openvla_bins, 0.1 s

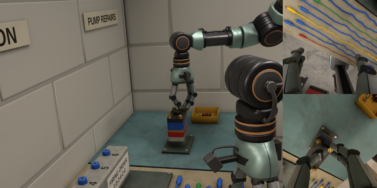R 156 42 1253, 8 96 26, 92 -17 35, 4, tips 0 -13 146, 12 8 147, -12 8 147. L 186 205 560, 8 96 26, -18 -24 95, 126, tips 0 75 145, 12 -74 147, -12 -74 147. Base. Camera 521, -8 -96 -26

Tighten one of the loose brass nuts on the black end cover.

128 128 128 125 88 117 23 128 127 128 128 130 128 128 130 128 128 128 128 128 128 128 255 128 128 128 128 128 128 128 128 128 128 128 128
